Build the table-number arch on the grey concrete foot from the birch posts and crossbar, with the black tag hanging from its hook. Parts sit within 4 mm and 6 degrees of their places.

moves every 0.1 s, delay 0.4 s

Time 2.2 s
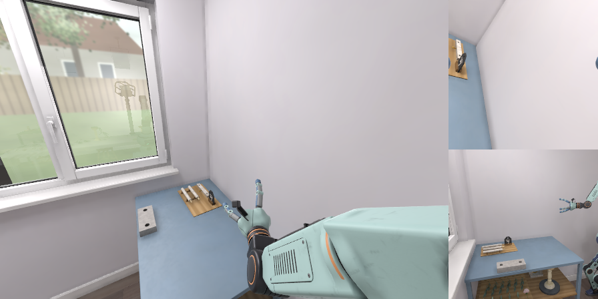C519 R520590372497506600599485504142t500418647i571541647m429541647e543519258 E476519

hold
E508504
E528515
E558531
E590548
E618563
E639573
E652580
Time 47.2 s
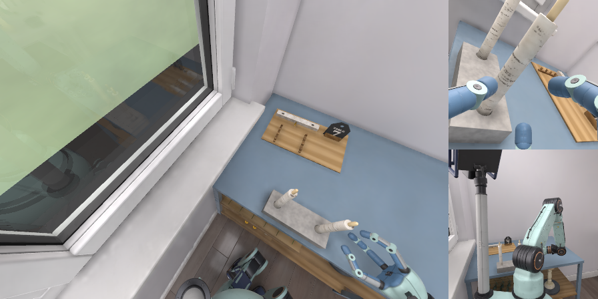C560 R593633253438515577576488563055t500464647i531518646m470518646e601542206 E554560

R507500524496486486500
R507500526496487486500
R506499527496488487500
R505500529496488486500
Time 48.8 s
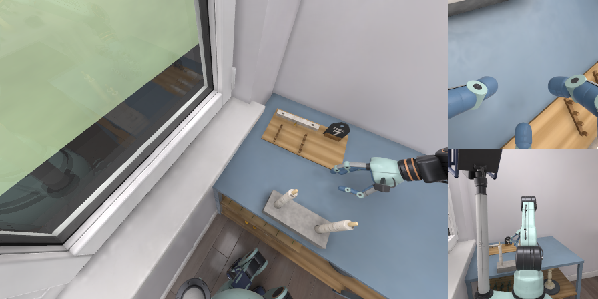C560 R600635305448584516492477597055t500464647i531518646m470518646e581539240 E554560

R488501549504493482500
R487501549505494482500
R487501551506494482500
R486501553507494483500
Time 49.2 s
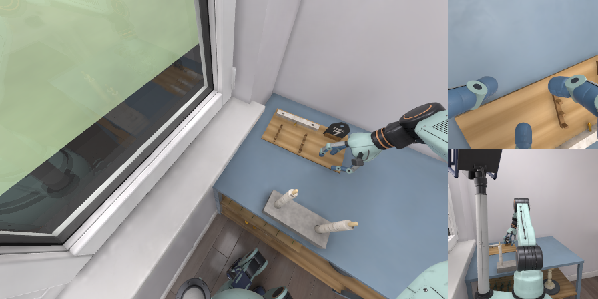C560 R597635325470595512474480594055t500464647i531518646m470518646e573542250 E554560

R485501553509495483500
R484502551510496484500
R484505551510496485500
R489513545509496487500
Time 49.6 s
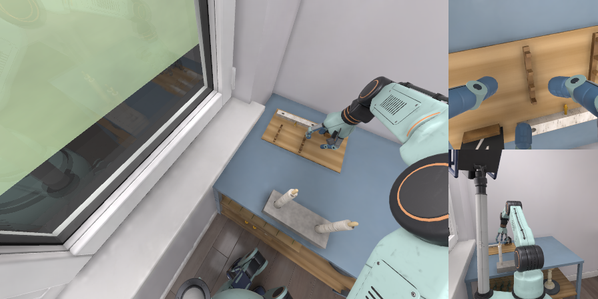C560 R592635348494598518459481589055t500464647i531518646m469518646e564548260 E554560

R495521536507497490500
R500523524505499493500
R503520513503500496500
R503513505
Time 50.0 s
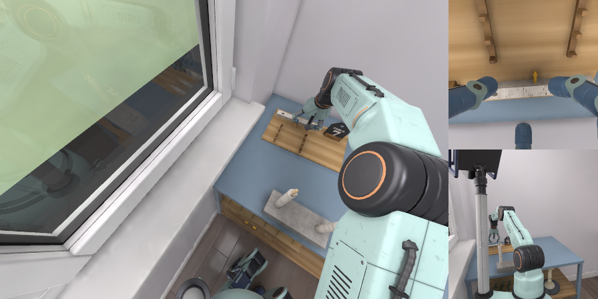C560 R586637370514594531450480584055t500464647i531518646m469518646e556557268 E554560

R502506502501500499500
R501503501
hold
hold
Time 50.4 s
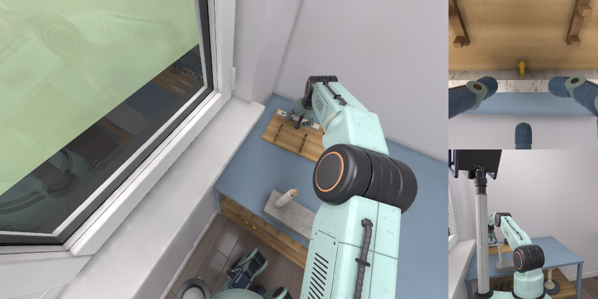C560 R586645377520591535447479582055t500464647i531518646m469518646e555566273 E554560

hold
R502508503
R504516506500499500500
R505519508
R505518507
